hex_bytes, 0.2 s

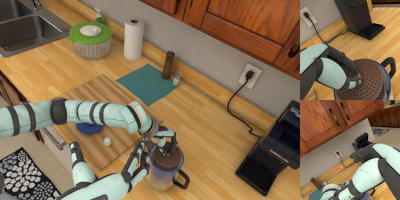R -31 291 179, -7 31 95, 100 3 6, 81, tips 13 -10 103, 18 89 104, 3 90 105. L 130 629 388, 23 93 -28, -83 3 -56, 12, tips 12 -27 105, 17 -52 105, 3 -50 105. Base. Camera 813, 8 71 70, 99 -11 0

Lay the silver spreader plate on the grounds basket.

8008008008008008000008008008008008008008008008007F07F6805800800800FFF800800800800800800800800800800800800
